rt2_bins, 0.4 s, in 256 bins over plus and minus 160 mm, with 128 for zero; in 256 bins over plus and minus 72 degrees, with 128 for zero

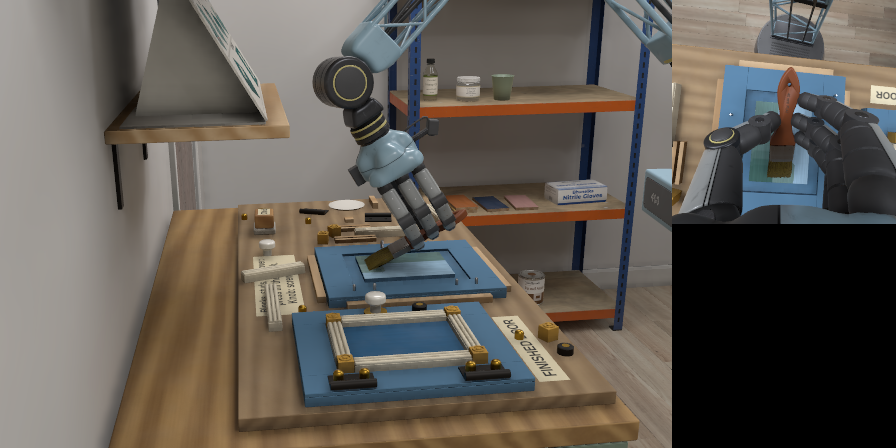R 587 17 107, -50 -5 -87, -14 99 3, 12, tips 0 -16 174, 30 26 177, 0 19 178, -30 27 177. Base. Camera 743 1292 507, 0 -95 -30, -100 1 -1

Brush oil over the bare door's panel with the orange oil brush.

0 82 123 128 128 128 128 255 128 128 128 128 128 129 128 127 127 128 128 128 128 128 128
